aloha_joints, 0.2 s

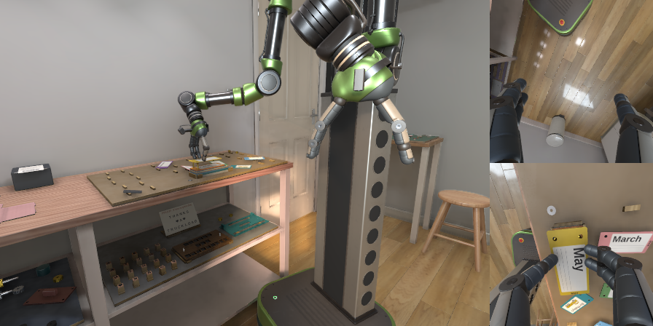R joints 26 1 84 32 -110 54, 407 -319 95, 0 0 -100, 24 -97 0, 39, tips 0 -29 146, 12 27 147, -12 27 147. L joints 22 -12 116 -42 -110 -89, 322 391 213, 0 0 -100, -58 82 0, 126, tips 0 75 145, 12 -74 147, -12 -74 147. Torso joints 839. Base. Camera 676 690 295, -42 -88 -22, -90 43 -3
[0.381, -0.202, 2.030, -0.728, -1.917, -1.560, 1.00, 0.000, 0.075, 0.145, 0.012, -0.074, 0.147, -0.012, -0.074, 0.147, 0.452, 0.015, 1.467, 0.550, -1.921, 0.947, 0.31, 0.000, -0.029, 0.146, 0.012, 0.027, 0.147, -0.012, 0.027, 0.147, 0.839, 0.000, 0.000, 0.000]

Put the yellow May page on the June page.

[0.381, -0.202, 2.031, -0.728, -1.917, -1.560, 1.00, 0.000, 0.075, 0.145, 0.012, -0.074, 0.147, -0.012, -0.074, 0.147, 0.453, 0.011, 1.473, 0.549, -1.923, 0.947, 0.19, 0.000, -0.017, 0.143, 0.012, 0.019, 0.145, -0.012, 0.019, 0.145, 0.839, 0.000, 0.000, 0.000]
